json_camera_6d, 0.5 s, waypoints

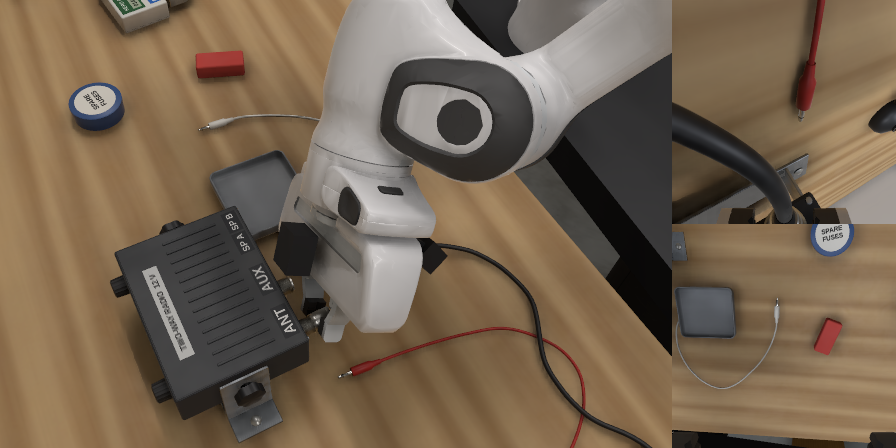R -145 -311 618, -8 67 74, -46 -68 57, 80. L -12 82 628, -22 93 30, 40 37 -84, 27. Camera 619, 3 -57 -82
{"right": {"position": [-0.145, -0.311, 0.618], "rotation": [-0.882, 0.299, -0.364, -0.465, -0.681, 0.566], "gripper": 0.080}, "left": {"position": [-0.012, 0.082, 0.628], "rotation": [0.887, 0.065, 0.457, 0.404, 0.370, -0.837], "gripper": 0.027}}

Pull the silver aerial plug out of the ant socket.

{"right": {"position": [-0.145, -0.311, 0.618], "rotation": [-0.882, 0.299, -0.365, -0.465, -0.681, 0.566], "gripper": 0.080}, "left": {"position": [-0.012, 0.081, 0.629], "rotation": [0.916, 0.097, 0.388, 0.367, 0.185, -0.912], "gripper": 0.000}}
